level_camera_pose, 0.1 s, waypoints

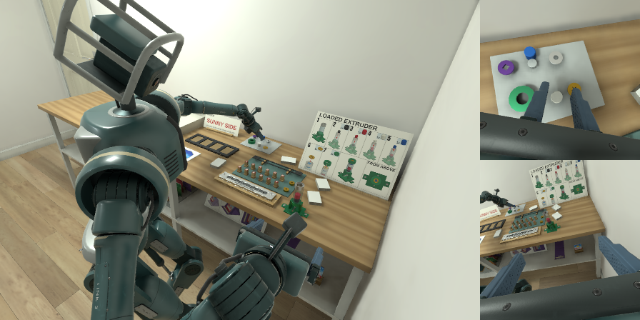R 105 381 343, 44 41 80, 86 7 -51, 110. L 138 641 1320, 51 80 30, 50 1 -87, 33. Base. Camera 1510, 2 52 85, 100 -4 0
R526595336544541580586507449110 L535660580551580530550501413033 B500500500

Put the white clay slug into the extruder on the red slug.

L535666580552581529548501412033 B501500500
